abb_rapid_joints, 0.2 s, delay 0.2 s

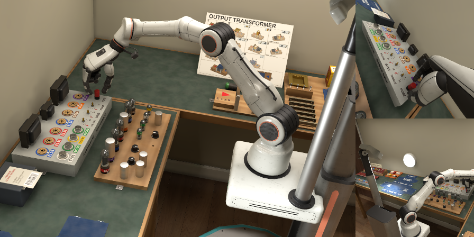R joints 27 47 63 24 65 -98, 781 -219 96, 4 1 -100, 84 55 4, 20, tips 21 37 176, 22 96 178, 9 62 105, -14 57 94, -31 56 84. Torso joints 516. Base. Camera 232 1339 1152, 10 -81 -58, -98 -19 9
MoveAbsJ [27.1,47.2,63.0,23.9,64.7,-98.1], vmax, fine, tool0;
g_MoveTo 20.2;
Set_thumb [21.4,37.3,176.5];
Set_index [21.6,96.1,178.0];
Set_middle [9.0,61.7,105.2];
Set_ring [-13.8,57.1,93.8];
Set_little [-30.6,55.8,84.3];
Set_torso [515.5];
Set_base [0.0,0.0,0.0];

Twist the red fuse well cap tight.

MoveAbsJ [28.2,58.2,44.0,15.2,87.4,-115.0], vmax, fine, tool0;
Set_thumb [21.5,37.3,176.5];
Set_index [21.6,95.5,177.9];
Set_middle [8.7,62.4,104.8];
Set_ring [-13.8,57.5,93.7];
Set_little [-29.9,55.9,84.2];
